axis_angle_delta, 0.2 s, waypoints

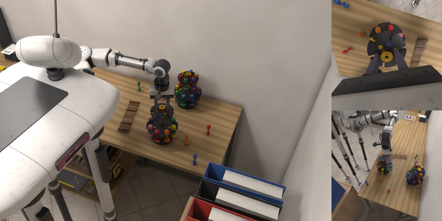R 605 -141 211, -1 -1 -100, -53 85 0, 41. Base. Camera -402 -706 1256, 65 35 -68, 48 -88 0

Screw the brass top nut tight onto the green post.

position: 0.0 0.0 0.0; rotation: 0.00 0.00 1.00 29.5
base: 0.0 0.0 0.0
